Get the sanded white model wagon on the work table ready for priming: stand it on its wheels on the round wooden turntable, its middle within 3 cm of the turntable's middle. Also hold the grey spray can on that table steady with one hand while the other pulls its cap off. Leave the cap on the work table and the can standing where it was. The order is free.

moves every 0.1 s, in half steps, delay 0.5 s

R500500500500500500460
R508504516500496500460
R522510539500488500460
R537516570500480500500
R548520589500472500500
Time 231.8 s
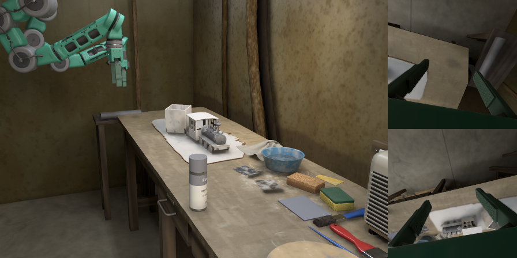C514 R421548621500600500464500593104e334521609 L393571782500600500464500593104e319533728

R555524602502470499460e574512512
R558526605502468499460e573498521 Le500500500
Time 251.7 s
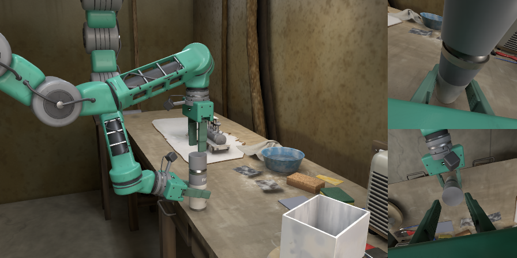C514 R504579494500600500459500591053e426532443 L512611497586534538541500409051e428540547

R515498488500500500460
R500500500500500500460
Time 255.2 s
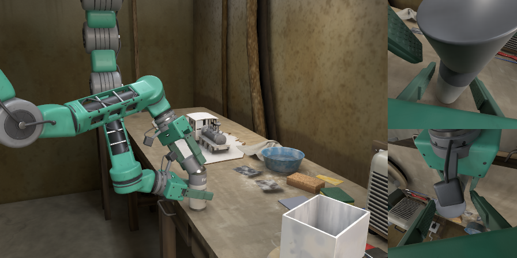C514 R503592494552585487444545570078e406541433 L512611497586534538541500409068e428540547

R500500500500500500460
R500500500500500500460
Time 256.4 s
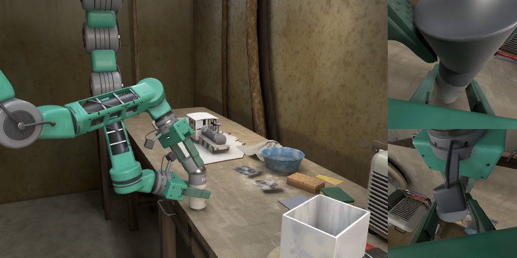C514 R504593494552585487444545570053e406541433 L512611497586535538541500409051e428540547

R500494500503498507500
R500484500506498513500
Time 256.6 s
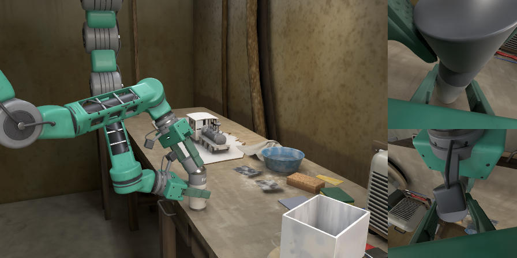C514 R504593494552585487444545570053e406541433 L512611497586535538541500409051e428540547

R501474498506498523500
R503468499508500532500
R503462499508500539500
R503460499510500540500
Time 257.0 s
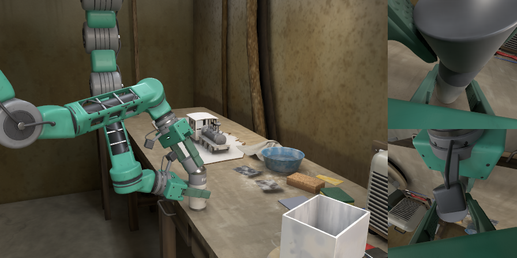C514 R504593494552585487444545570053e406541433 L512611497586535538541500409051e428540547

R501460498510500540500
R501464498508500539500
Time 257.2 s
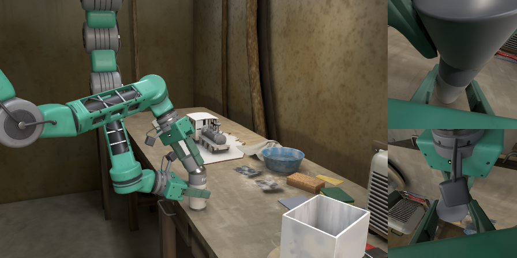C514 R503591494547588490441540571053e407541433 L512611497586535538541500409051e428540547

R502470501507500536500
R502480501507500529500
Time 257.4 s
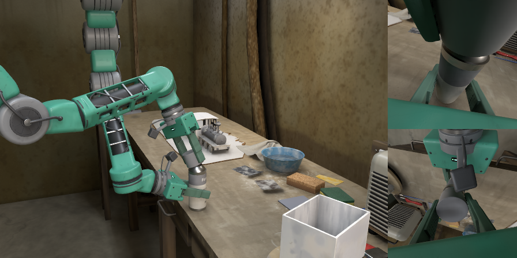C514 R504588494537593492437531571053e410540435 L512611497586535538541500409051e428540547

R500490500503500517500
R499496497
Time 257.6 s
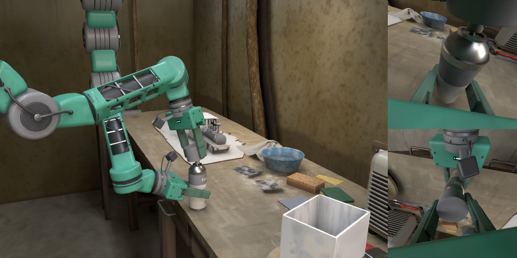C514 R504584494523597495433520572053e415538438 L512611497586535538541500409051e428540547

hold
R500500500
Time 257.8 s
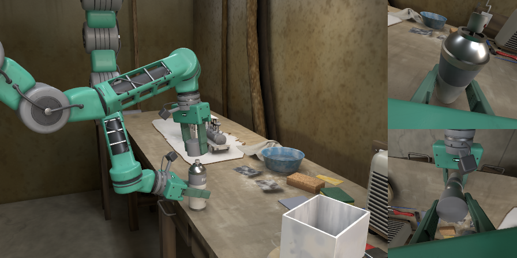C514 R504581493510599498432509572053e420535440 L512611497586535538541500409051e428540547

hold
R510500492 L500500500500500500534
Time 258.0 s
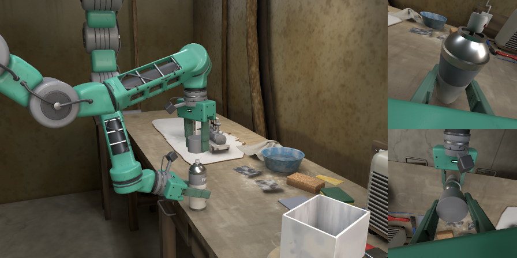C514 R504579494501600500431501573053e425533442 L512611497586535538541500409051e428540547

R530498477
R554498459
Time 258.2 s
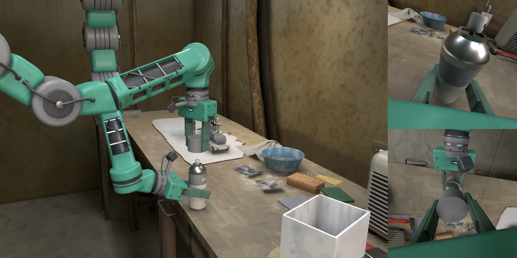C514 R504579493500600500431500572053e426532443 L512611497586535538541500409051e428540547

R574496443
R580510438
R576532440
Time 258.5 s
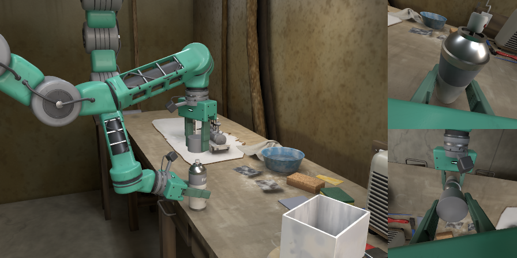C514 R504579494500600500431500572053e426532443 L512611497586535538541500409051e428540547

R557562454
R533588472
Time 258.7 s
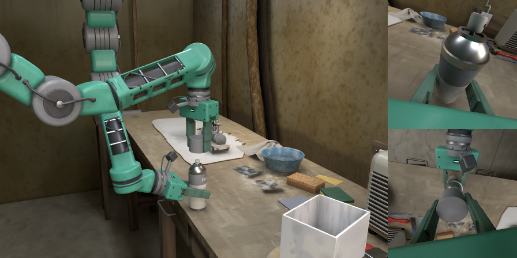C514 R506579492500600500431500572053e427532443 L512611497586535538541500409051e428540547

R514606490 L486496496
R501614498500502500500 L466486487
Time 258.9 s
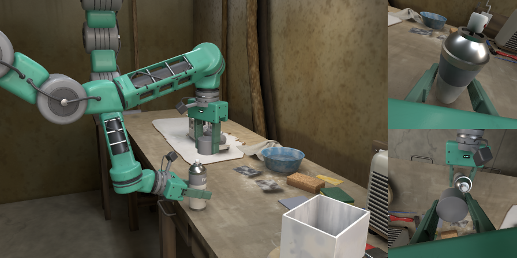C514 R513578487500600500431500572053e431530442 L512611497586535538541500409064e428540547

R499612502 L440476475
R498612503 L421468464
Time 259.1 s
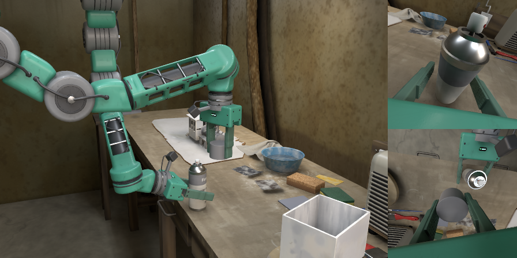C514 R521581480500600500431500572053e436529442 L512611497586534538541500409082e428540547

R498598503 L408464458
R496578502 L404462456
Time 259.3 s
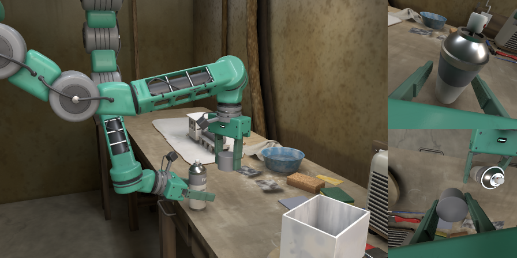C514 R525588477500600500431500572053e438529441 L512611497586534538541500409085e428540547

R499552502 L414466462
R499536502 L435474471
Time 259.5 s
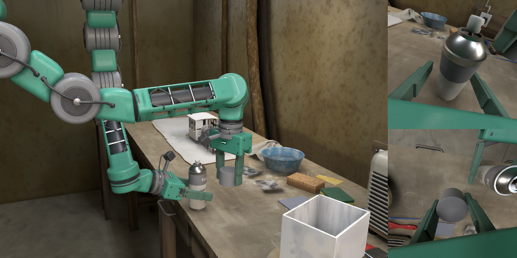C514 R526599477499600500431500573053e439530441 L509610496586534538541500409085e428540548

R502520501 L459484482
hold
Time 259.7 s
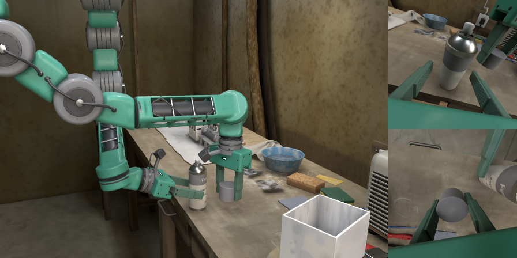C514 R526610477499600500432499573053e440531442 L502607493586534538541500409085e429539549

hold
hold
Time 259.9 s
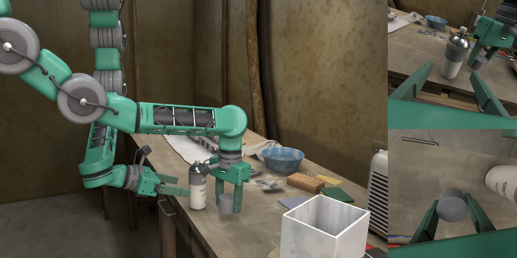C514 R525619477499600500432499573053e442530443 L492603488586534538540500409085e430538548

L500500500
R499500502500500500515
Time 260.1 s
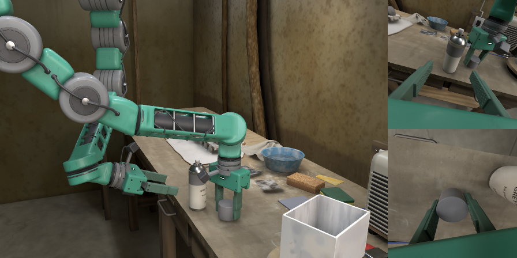C514 R525622477499600500432500573053e442530443 L485601485586535538540500409085e431538546

hold
hold
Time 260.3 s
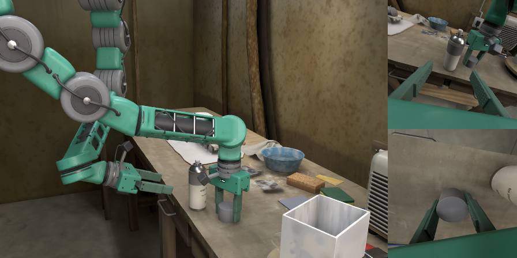C514 R525624477500600500432500573053e443530443 L483600484586535538541500409085e431538546

hold
hold
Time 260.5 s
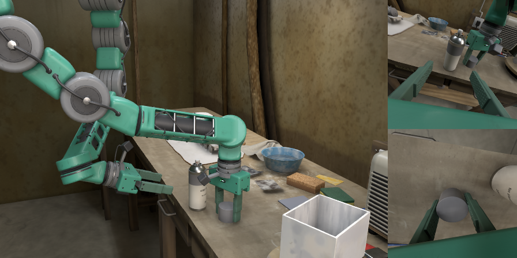C514 R526624477500600500432500573053e443530443 L483600484586535538541500409085e431538545

hold
R500496500500500500517
R500474500
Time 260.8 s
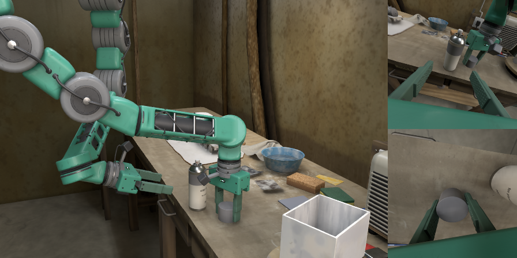C514 R525624477500600500432500573053e443530443 L483600484586535538541500409085e431538545

R501446498
R501416498
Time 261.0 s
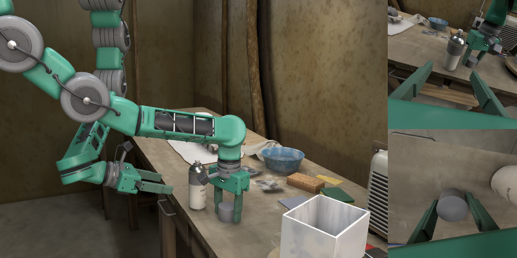C514 R525624477500600500432500573063e443530443 L483600484586535538541500409085e431538545

R498400499
R499388502
